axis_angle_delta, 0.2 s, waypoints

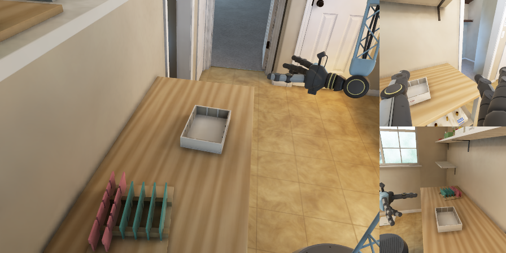R 339 -528 254, 84 -54 -7, -54 -83 -12, 152, tips 0 -92 176, 30 125 157, 0 89 178, -30 125 157. Base. Camera 689 547 757, 1 -80 -60, -100 -3 2

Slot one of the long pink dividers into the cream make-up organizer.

position: 3.0 1.6 0.6; rotation: -0.80 0.60 0.00 1.4; gripper: 14.1; thumb: 0.0 1.0 0.0; index: 0.0 0.0 0.0; middle: 0.0 -0.9 0.0; ring: 0.0 0.0 0.0
base: 0.0 0.0 0.0
